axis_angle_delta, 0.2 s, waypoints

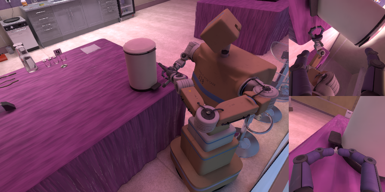R 178 -446 822, 90 41 -14, 43 -85 30, 6, tips 0 -14 129, 0 9 130. L 263 -215 1038, -16 -94 -30, 56 -33 76, 126, tips 0 75 146, 0 -74 147. Camera 695 650 1654, -22 -73 -64, -93 35 -9

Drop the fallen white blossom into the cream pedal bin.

right position: 0.2 -5.4 0.2; rotation: -0.04 -0.09 -1.00 4.5; gripper: 0.0; thumb: 0.0 0.2 -0.1; index: 0.0 -0.3 -0.2
left position: -0.4 0.3 -2.3; rotation: 0.35 0.91 0.24 4.2
